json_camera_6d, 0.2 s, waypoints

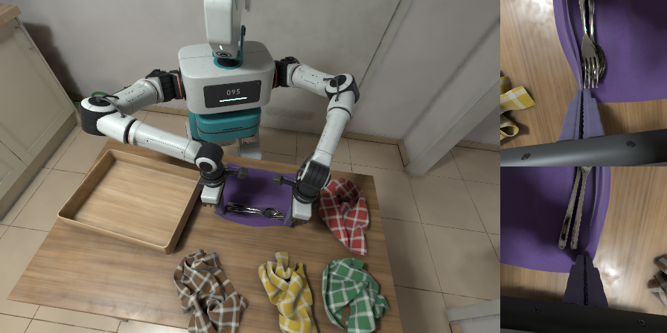R -100 145 850, 2 65 76, -15 75 -64, 2. L 126 183 842, -15 62 77, 15 -75 64, 2. Base. Camera 800, 6 -59 -80
{"right": {"position": [-0.100, 0.145, 0.850], "rotation": [0.988, 0.104, -0.113, -0.152, 0.751, -0.643], "gripper": 0.002}, "left": {"position": [0.126, 0.183, 0.842], "rotation": [-0.977, -0.214, -0.022, 0.151, -0.754, 0.640], "gripper": 0.002}, "base": [0.000, 0.000, 0.000]}

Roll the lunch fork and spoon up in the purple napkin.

{"right": {"position": [-0.098, 0.134, 0.846], "rotation": [0.989, 0.104, -0.108, -0.149, 0.726, -0.672], "gripper": 0.000}, "left": {"position": [0.128, 0.173, 0.837], "rotation": [-0.976, -0.219, -0.022, 0.148, -0.728, 0.669], "gripper": 0.000}, "base": [0.000, 0.000, 0.000]}
